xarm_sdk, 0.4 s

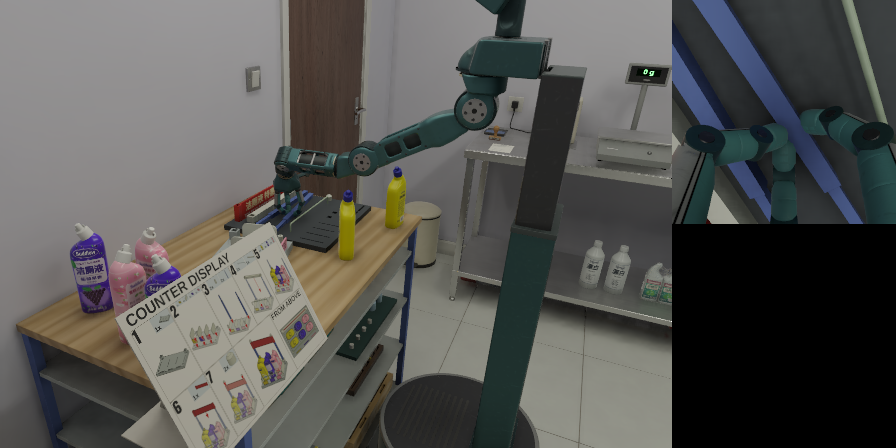R 681 -38 37, 2 -14 -99, -60 79 -12, 8, tips 0 -6 146, 20 11 153, -7 4 148. Base. Camera -166 1356 718, 39 -82 -41, -90 -44 2
arm.set_servo_cartesian([680.6, -37.8, 36.6, -172.9, -3.9, -143.6])
arm.set_gripper_position(43)
arm.move_thumb(0.0, -5.9, 146.1)
arm.move_index(19.6, 11.3, 152.9)
arm.move_middle(-6.7, 3.9, 148.2)
base.move(0.0, 0.0, 0.0)

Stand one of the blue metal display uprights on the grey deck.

arm.set_servo_cartesian([681.4, -36.4, 53.9, -172.9, -3.9, -143.8])
arm.set_gripper_position(115)
arm.move_thumb(0.0, 9.3, 135.4)
arm.move_index(-20.8, -11.9, 121.7)
arm.move_middle(19.4, -11.6, 124.5)
base.move(-0.1, 0.0, 0.0)
